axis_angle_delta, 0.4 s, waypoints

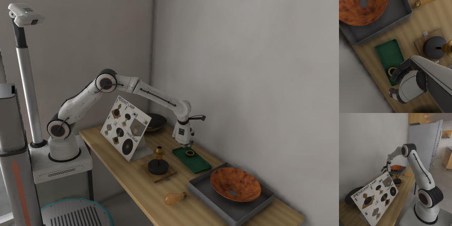R 771 -208 139, 71 46 -53, -44 -28 -85, 26, tips 21 43 177, 34 90 178, 9 90 178, -14 57 94, -31 55 84. Camera -58 -1252 905, 48 77 -42, 86 -50 8

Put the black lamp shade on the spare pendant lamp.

position: -0.7 11.9 -0.6; rotation: 0.10 -0.09 0.99 25.2; gripper: 2.6; thumb: 0.0 0.1 0.0; index: 0.0 0.0 0.0; middle: -0.1 0.1 -0.1; ring: 0.0 0.0 0.0; little: 0.0 0.0 0.0
